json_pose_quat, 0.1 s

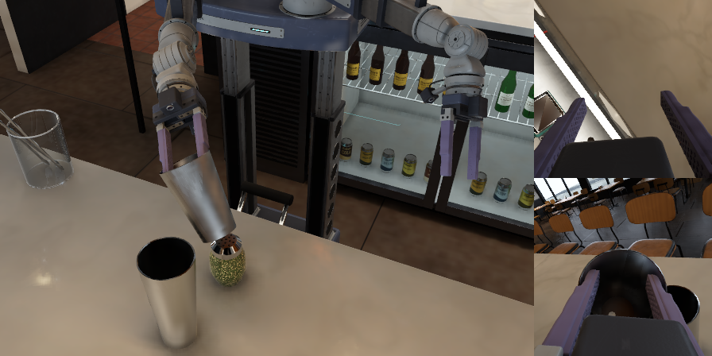R 828 287 1396, 79 56 -24, 44 -80 -41, 49. L 498 659 1274, 63 22 -75, 73 -50 46, 78. Camera 1365 682 1907, -70 -34 -63, -43 90 -1
{"right": {"position": [0.828, 0.287, 1.396], "rotation": [0.312, -0.783, -0.069, -0.533], "gripper": 0.049}, "left": {"position": [0.498, 0.659, 1.274], "rotation": [0.076, 0.794, 0.492, 0.348], "gripper": 0.078}}

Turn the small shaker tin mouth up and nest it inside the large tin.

{"right": {"position": [0.828, 0.269, 1.399], "rotation": [0.253, -0.773, -0.112, -0.571], "gripper": 0.058}, "left": {"position": [0.493, 0.664, 1.272], "rotation": [0.055, 0.798, 0.491, 0.344]}}
